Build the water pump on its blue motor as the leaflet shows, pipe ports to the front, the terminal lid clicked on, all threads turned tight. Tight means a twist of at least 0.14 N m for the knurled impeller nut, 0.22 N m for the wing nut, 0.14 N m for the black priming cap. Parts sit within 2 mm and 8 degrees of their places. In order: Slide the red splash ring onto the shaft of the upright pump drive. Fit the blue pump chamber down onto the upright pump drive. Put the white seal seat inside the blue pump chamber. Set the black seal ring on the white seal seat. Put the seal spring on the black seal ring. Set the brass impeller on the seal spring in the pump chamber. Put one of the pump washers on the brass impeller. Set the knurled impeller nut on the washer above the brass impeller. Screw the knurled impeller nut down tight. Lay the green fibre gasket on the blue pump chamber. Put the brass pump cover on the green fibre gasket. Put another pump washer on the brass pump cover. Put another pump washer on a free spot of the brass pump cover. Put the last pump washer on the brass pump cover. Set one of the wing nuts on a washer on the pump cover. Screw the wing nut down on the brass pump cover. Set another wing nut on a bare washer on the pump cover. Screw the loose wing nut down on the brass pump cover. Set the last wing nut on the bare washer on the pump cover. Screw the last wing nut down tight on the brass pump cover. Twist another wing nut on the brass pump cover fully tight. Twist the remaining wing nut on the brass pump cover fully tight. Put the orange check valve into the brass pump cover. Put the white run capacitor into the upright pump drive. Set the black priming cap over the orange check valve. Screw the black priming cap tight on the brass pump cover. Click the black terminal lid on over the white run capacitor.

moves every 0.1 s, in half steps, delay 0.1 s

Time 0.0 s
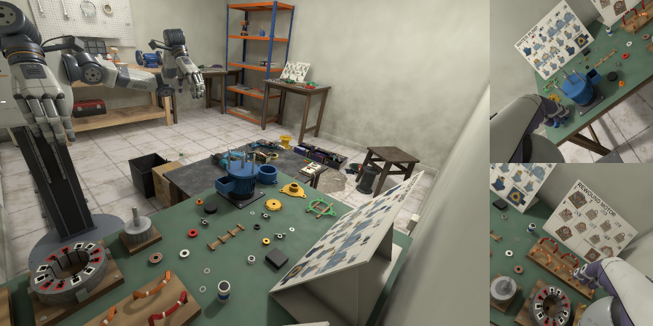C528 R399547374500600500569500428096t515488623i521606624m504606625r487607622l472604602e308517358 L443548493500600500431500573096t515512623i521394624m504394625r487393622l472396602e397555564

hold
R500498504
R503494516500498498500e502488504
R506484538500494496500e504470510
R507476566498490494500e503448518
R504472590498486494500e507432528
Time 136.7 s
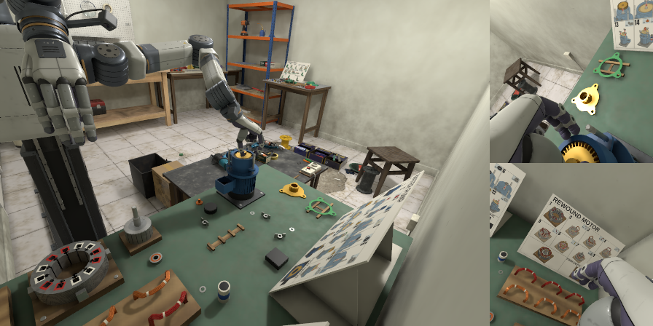C528 R429535351501600500559500419096t515488623i521606624m504606625r487607622l472604602e345455336 L508584434500600500403500474037t518479625i523429625m507425626r490460566l478461560e456508502

L487502525m499505499
L497502528t497498500m500501500
L509502526
L519502521
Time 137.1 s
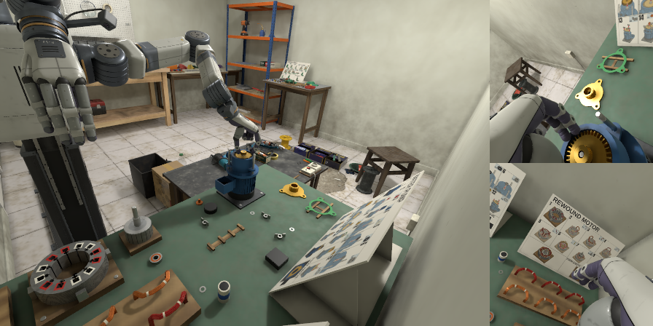C528 R429535351501600500559500419096t515488623i521606624m504606625r487607622l472604602e345455336 L507584439500600500403500474035t515479625i524429625m506429625r490460566l478461560e453505505

L528502511t499498499
L528502501t500497499
L526500489
L521498479t503497500
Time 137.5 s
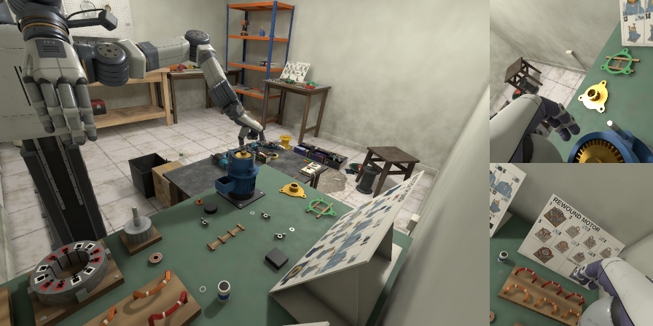C528 R429535351501600500559500419096t515488623i521606624m504606625r487607622l472604602e345455336 L512584441499600500403500474035t511479624i523429625m506429625r490460566l478461560e453506504

L511498472t505497500
L501500468t507498500
L489502468t508502501
L479502471t507506502
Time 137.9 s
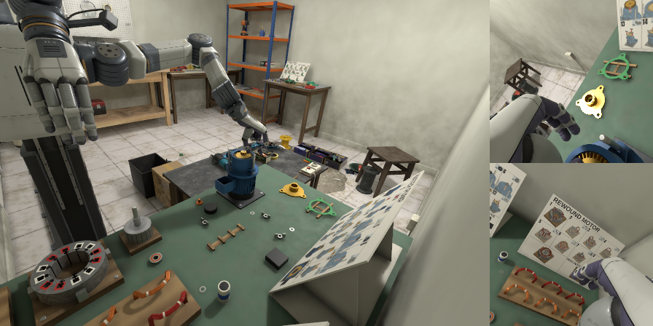C528 R430535351500600500559500419096t515488623i521606624m504606625r487607622l472604602e345455336 L513584436500600500403500474027t514470623i523429625m506429625r490460566l478461560e457508502

L473502485t505508502
L470500499t501507501
L474500511t498502500
L479502519t496500500
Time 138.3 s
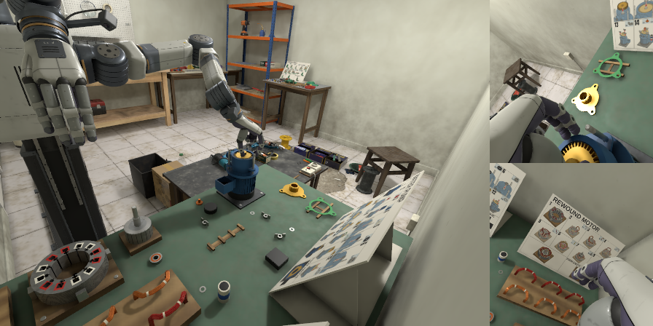C528 R429535351501600500559500419096t515488623i521606624m504606625r487607622l472604602e345455336 L508584434500600500403500474037t518478625i523429625m507423626r490460566l478461560e456508502

L485502515m499506499e488496509
Lt496499500m499509498
Lt496498499m499511497
Lt496498499m498514497
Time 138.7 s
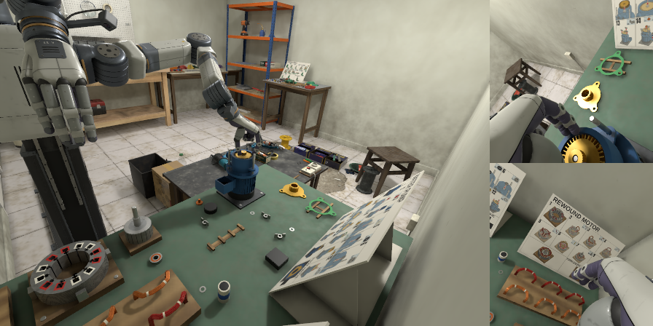C528 R429535351500600500559500419096t515488623i521606624m504606625r487607622l472604602e345455336 L507584436501600500403501474040t517479625i523429625m507420627r490460566l478461560e455507503

Lt496497499m498515496
L494502510m498516496
L495502520t496496499m500517495
L501502526t497495499m500518495
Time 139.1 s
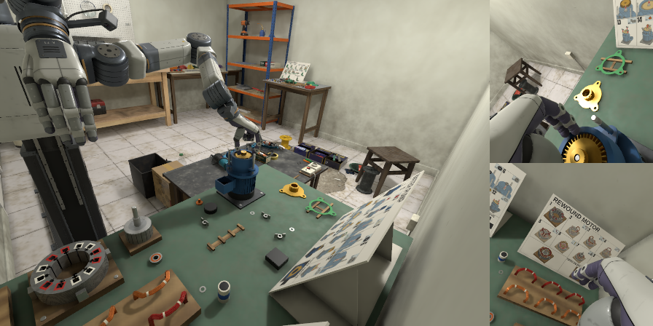C528 R429535351501600500559500419096t515488623i521606624m504606625r487607622l472604602e345455336 L507584438500600500403501474039t514480624i524429625m505424626r490460566l478461560e454506504

L511502522m500517495
L519502517t500495500m500515495
L526502507t501497500m501497501
L528502495t502498500m501490503
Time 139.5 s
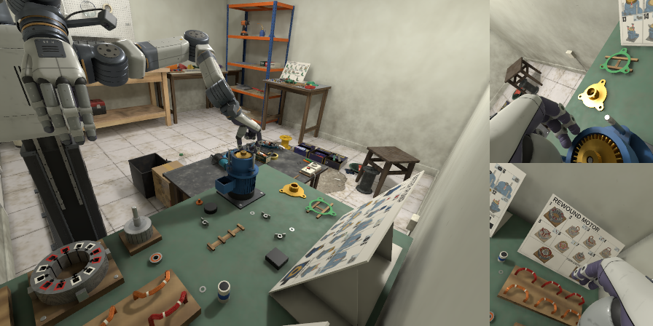C528 R429535351501600500559500419096t515488623i521606624m504606625r487607622l472604602e345455336 L510584441500600500403500474026t512475624i523429625m506439622r490460566l478461560e452505505

L523502483t502501500m500490503
L517500477t504502501m500494502
L505500470
L495500468t506505501
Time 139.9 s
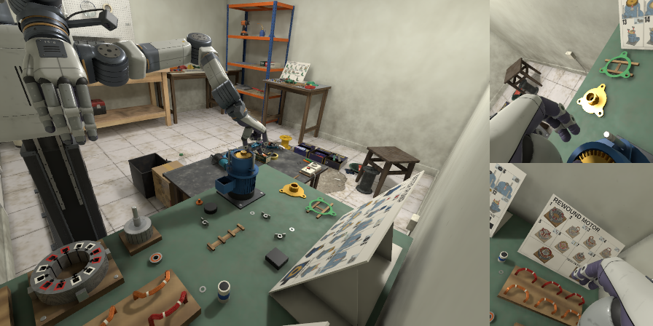C528 R429535351501600500559499419096t515488623i521606624m504606625r487607622l472604602e345455336 L514584438500600500403500474028t511472623i523429625m506429625r490460566l478461560e456508503

L483502471t507507501
L475502479t506510502
L468502491t503511502
L470500505t500508501
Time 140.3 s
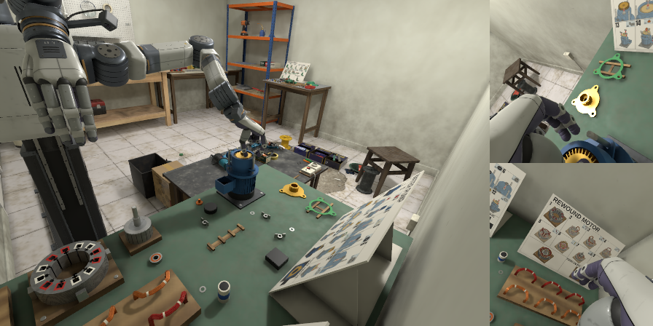C528 R429535350501600500559500419096t515488623i521606624m504606625r487607622l472604602e345455336 L510584434500600500403500474036t518479625i523429625m506429625r490460566l478461560e457509501

L475500517t498501500
L483502523t497497499
L489504528m499507498
L499504528t497496499m499510497
